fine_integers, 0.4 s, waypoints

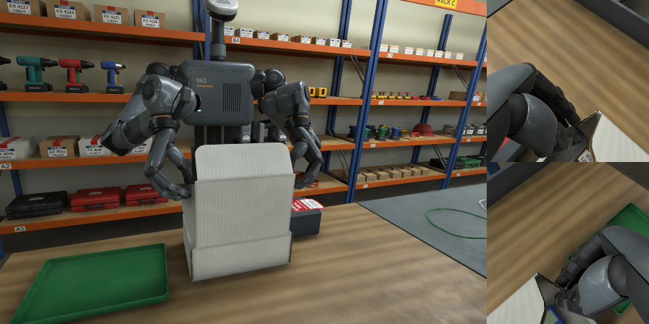R 639 -129 214, 15 61 -78, 51 -72 -47, 2, tips 16 35 124, 24 52 124, 6 55 124, -13 52 122. L 612 121 214, 28 -57 -77, -34 -81 47, 2, tips 16 -35 124, 24 -53 124, 6 -55 124, -13 -53 121. Base. Camera 1167 -127 439, -93 21 -29, 21 98 4
63879,-12876,21422,-24317,-6100,-4133,222,1598,3469,12413,2395,5221,12412,560,5463,12413,-1304,5242,12165,61217,12102,21409,25003,-3404,5073,241,1591,-3507,12385,2400,-5269,12386,560,-5528,12430,-1309,-5293,12136,0,0,0

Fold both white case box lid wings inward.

62504,-11605,20819,-23938,-2146,-5083,0,2027,5843,11577,2295,4521,12113,560,4836,12210,-1299,4791,11985,60207,10606,21054,24268,501,6193,0,2055,-5744,11618,2399,-4647,12173,560,-4744,12220,-1302,-4919,11992,6,0,-5
